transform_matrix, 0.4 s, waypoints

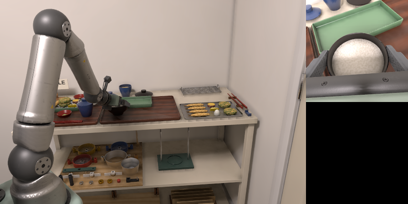R 546 254 880, 78 35 -53, 41 -91 0, 108. Base. Camera -138 -672 1333, 66 65 -37, 69 -72 -4
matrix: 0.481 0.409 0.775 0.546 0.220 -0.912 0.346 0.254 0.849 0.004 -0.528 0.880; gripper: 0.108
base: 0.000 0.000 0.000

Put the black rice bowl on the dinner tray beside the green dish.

matrix: 0.482 0.410 0.774 0.546 0.220 -0.912 0.346 0.254 0.848 0.003 -0.530 0.876; gripper: 0.110
